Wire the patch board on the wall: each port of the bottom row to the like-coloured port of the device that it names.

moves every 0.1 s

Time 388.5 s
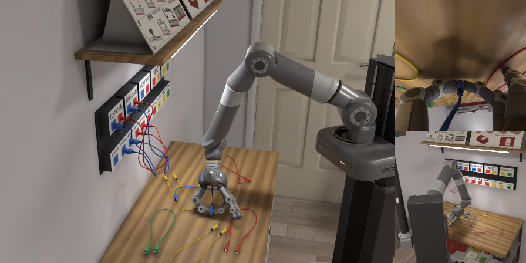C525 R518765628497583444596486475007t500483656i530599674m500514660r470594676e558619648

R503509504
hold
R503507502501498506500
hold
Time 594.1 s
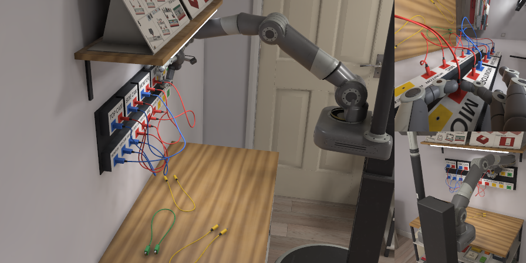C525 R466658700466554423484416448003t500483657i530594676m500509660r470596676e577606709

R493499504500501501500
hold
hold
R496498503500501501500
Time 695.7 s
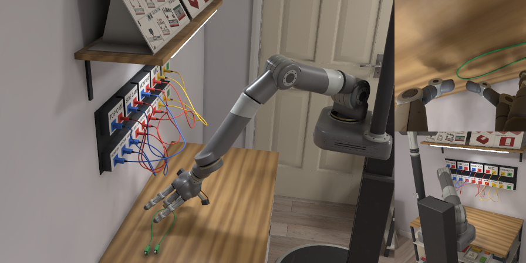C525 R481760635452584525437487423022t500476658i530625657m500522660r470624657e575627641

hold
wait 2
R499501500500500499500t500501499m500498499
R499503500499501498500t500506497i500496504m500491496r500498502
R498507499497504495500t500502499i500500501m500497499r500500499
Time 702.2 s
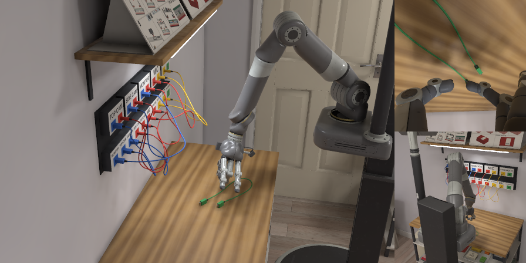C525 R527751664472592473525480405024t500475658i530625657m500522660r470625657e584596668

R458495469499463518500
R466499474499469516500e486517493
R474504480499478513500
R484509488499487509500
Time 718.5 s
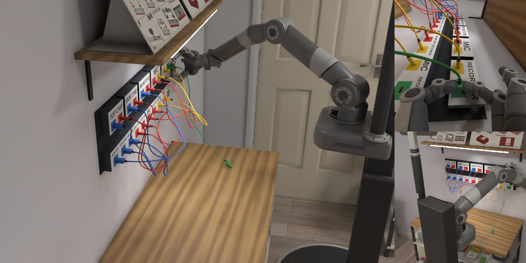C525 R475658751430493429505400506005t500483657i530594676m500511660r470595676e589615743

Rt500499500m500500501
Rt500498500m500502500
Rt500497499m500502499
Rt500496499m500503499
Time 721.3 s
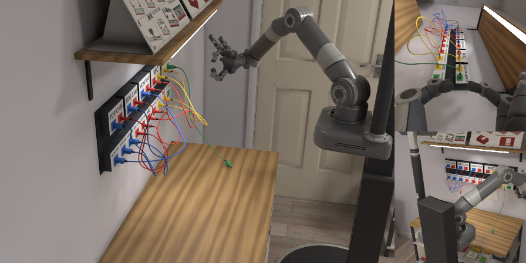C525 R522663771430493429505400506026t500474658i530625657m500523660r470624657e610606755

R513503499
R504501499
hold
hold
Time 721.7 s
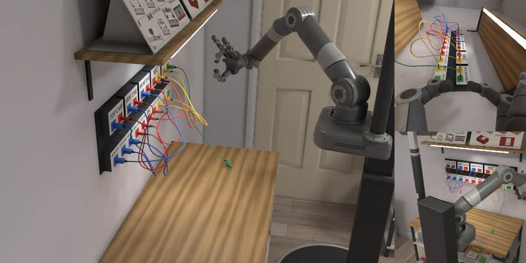C525 R524663771430493429505400506026t500474658i530625657m500523660r470624658e612605755

Rt500500501m500500501
Rt500492508m500508507
Rt500473519m500528518
Rt500449520m500552519
Rt500443512m500557511
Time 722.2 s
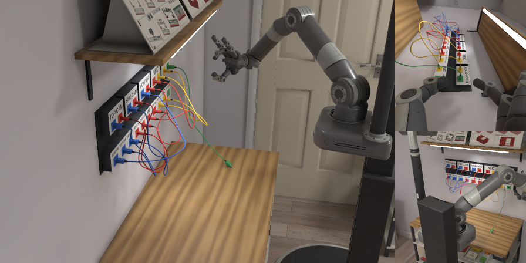C525 R524663771430493429505400506073t500453675i530625657m500549677r470624658e612605755

Rt500459502
Rt500477497m500520497
Rt500489497
Rt500494498
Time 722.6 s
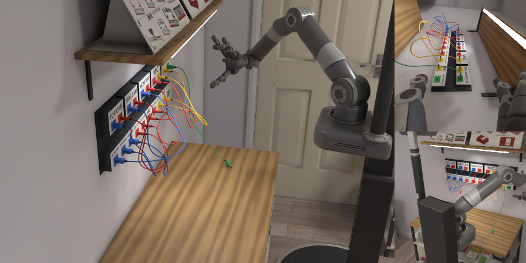C525 R524663771430493429505400506152t500410677i530625657m500589679r470624658e612605755

Rt500501499m500497500
R500500500499501499500t500511500m500489500
R499500499497503498500m500489500
R496499497493508496500t500510499m500490499
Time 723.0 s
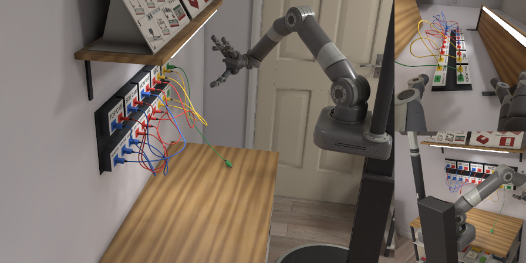C525 R524663771429492430503400508140t500417677i530625657m500580679r470624658e612605755

R494499496489513494500t500508499m500490499
R493501495486516492500t500507499m500490499
R492503495484517490500t500506500m500489500
R493506496484518489500t500507500m500488500
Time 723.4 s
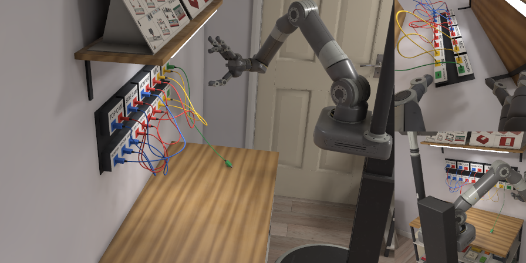C525 R520664770414489450495404528120t500425676i530625657m500568678r470624657e613597748

R495509497484518488500t500507500m500487500
R497512497484517488500t500508500m500488500
R497515498485517488500t500508499m500488500e498483476
R498519497485517487500t500508499m500488500
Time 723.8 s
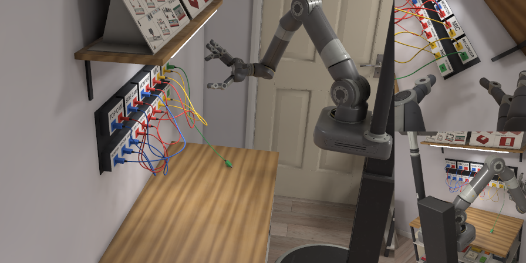C525 R518669769403497476490416553098t500433676i530625657m500554678r470624657e613589739

R499521495484517486500t500509500m500488500
R502523495484517486500t500509500m500488500
R503526494484516485500t500510500m500488500
R505529493484516484500t500510500m500488500
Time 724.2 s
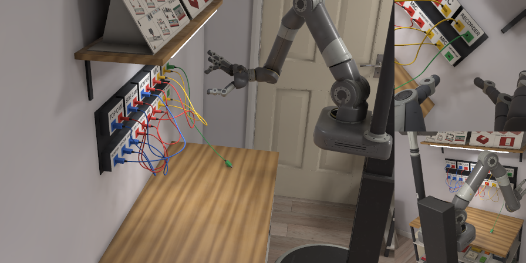C525 R519680768401515500490434575074t500442676i530625657m500540678r470624657e613583729

R506530491485516484500t500510500m500488500
R508531489485516484500t500512500m500495500
R510533487485516483500t500512500m500495500
R512534485485515482500t500512500m500497500
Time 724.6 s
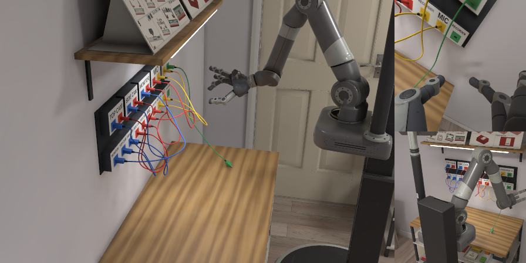C525 R522695764410539517497456590053t500454676i530625657m500530678r470624657e614579720

R513535484486515481500t500512500
R514534483486515481500t500512500
R516535480486515481500t500503499i500499501m500493498
R517534478486515481500t500512496i500496503m500479493r500495504
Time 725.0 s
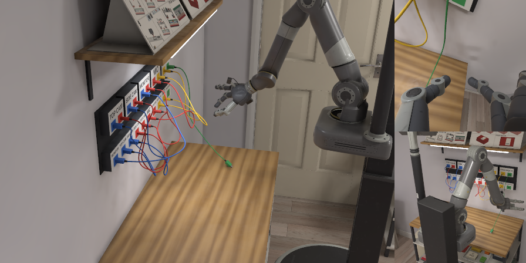C525 R529711756429566523509476597037t500466676i530625657m500527678r470624657e613577712

R518533476486514480500t500502500i500500499m500498500r500501499
R519532475487514479500t500511498i500498502m500490497r500497503
R520531474487514479500t500500502i500503497m500512504r500503497
R520529472487514479500
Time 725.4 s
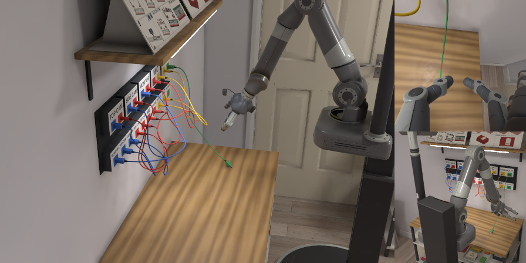C525 R537724746453586521523490597021t500472674i530624658m500517675r470623658e609578709

R521527471488514478500
R519525471489513479500m500505501r500503497e482512504
R515523474490511481500i500503497r500503497e480515509
R508520481492509485500i500503497r500503497
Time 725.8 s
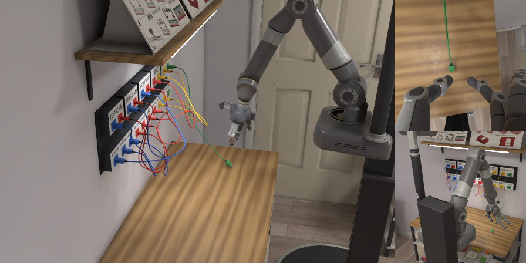C525 R547737732488599509543497590033t500471676i530619662m500527678r470620661e601583710

R499518486493506489500i500503497
R490516494496503493500i500503497r500503497
R484515501498502496500i500506494r500506494
R482514503
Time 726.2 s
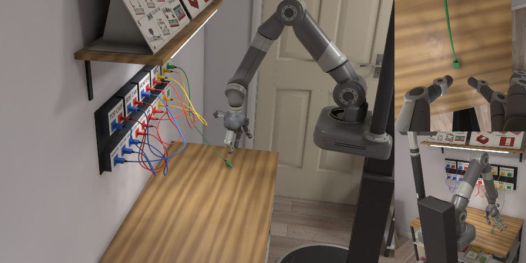C525 R544744728501600503549497587033t500471676i530617663m500527678r470618663e592590713

R484512503
R489508503
R494504502
hold
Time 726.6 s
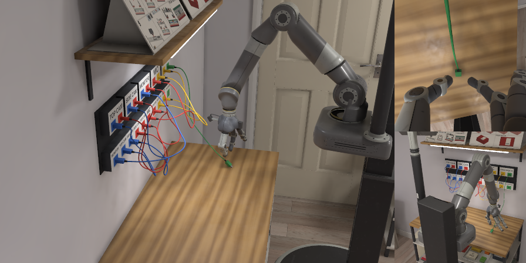C525 R539748730501600503549497587033t500471676i530619662m500527678r470619662e588595714

hold
hold
R500502500500499501500
R499504500
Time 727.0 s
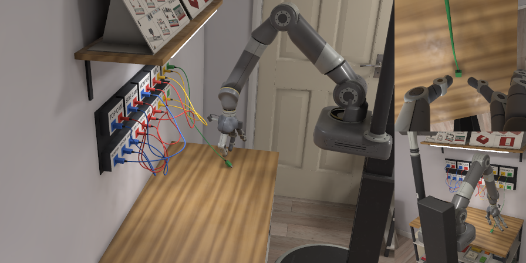C525 R539748729500600503548497588033t500471676i530619662m500527678r470619662e588595714

R499510500500498501500
R498514499501497502500
R498517499501497503500
R498517499500498502500
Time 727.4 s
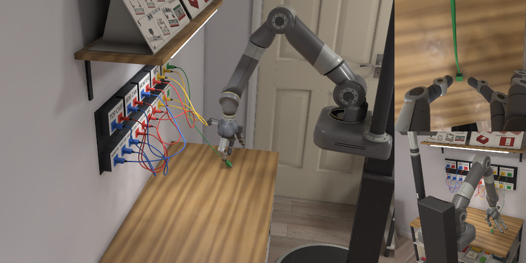C525 R538754729498600504545498589033t500471676i530619662m500527678r470619662e585598714

R499515499500499501500
R500513500
R500511500
R500509500
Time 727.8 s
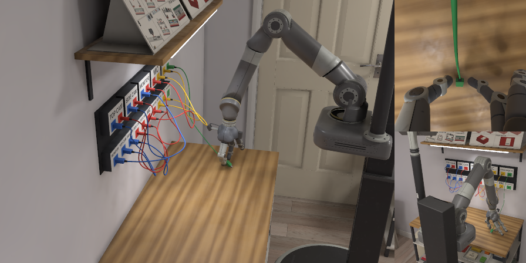C525 R538760729497600503544498590033t500471676i530619662m500527678r470619662e581602715

R500506500
hold
hold
R500500500
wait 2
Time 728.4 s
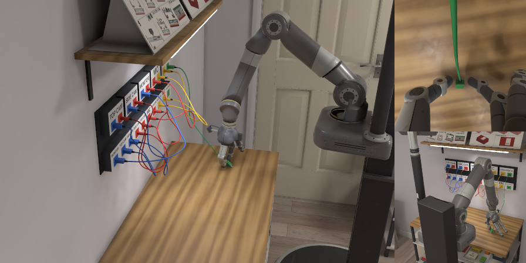C525 R538762729497600503544498590033t500471676i530619662m500527678r470619662e581603715

hold
R501500499
R503500499
R502500499
hold
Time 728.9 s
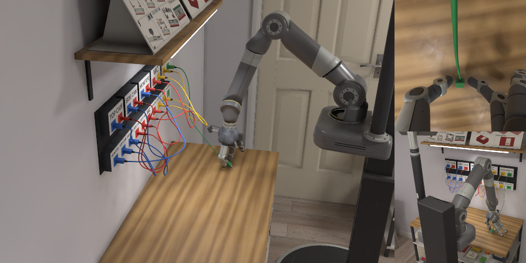C525 R538762729497600504544498590033t500471676i530619662m500527678r470619662e581603715

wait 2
Rt500505500m500495500
hold
Rt500505500m500495500
Rt500505500m500495500
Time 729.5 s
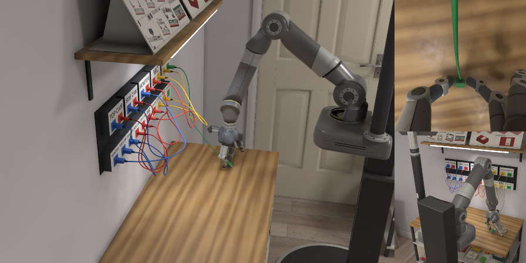C525 R538762729497600503544498590025t500475676i530619662m500523678r470619662e581603715

Rt500505500m500495500
Rt500505500m500495500
Rt500505500m500495500
Rt500505498m500491497r500505495
